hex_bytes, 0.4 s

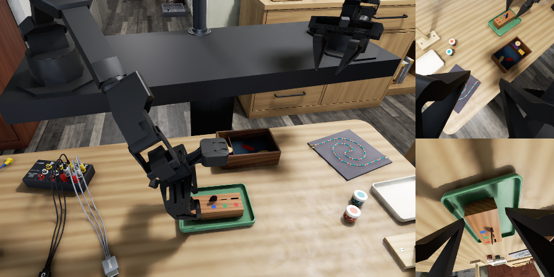R -16 471 340, 40 91 7, -13 -2 99, 62. L 282 277 576, -27 86 -44, -73 11 67, 45. Camera 507, 1 65 76, 100 -1 0

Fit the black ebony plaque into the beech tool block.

80387956180C7FB80A0DE80080080080080080051F
